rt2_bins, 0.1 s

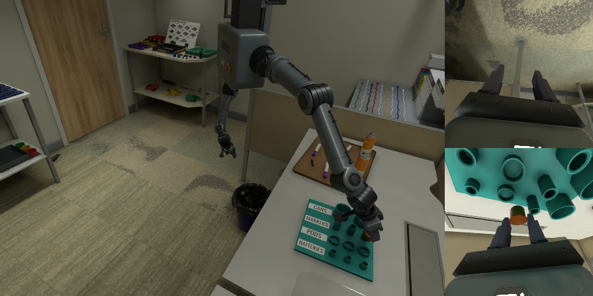R 215 -865 817, 49 -10 -87, 20 98 1, 36. L 69 223 441, 42 28 -87, -56 83 0, 60. Base. Camera -517 -1295 1581, 27 79 -56, 96 -29 4

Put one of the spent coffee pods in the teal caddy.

0 127 124 122 128 128 125 165 128 128 128 128 128 128 92 128 128 128
